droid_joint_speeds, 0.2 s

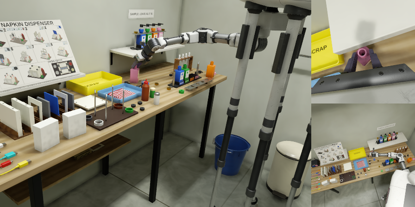R joints -19 87 -98 83 46 -74 -96, 654 576 115, 59 30 -75, 46 -89 0, 36. Torso joints 654. Base. Camera -1062 1085 581, 86 -34 -38, -33 -94 8

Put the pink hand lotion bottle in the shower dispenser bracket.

[-0.01, -0.03, -0.01, -0.06, -0.02, 0.04, -0.02, 0.67, 0.000, 0.000, 0.000, 0.00]
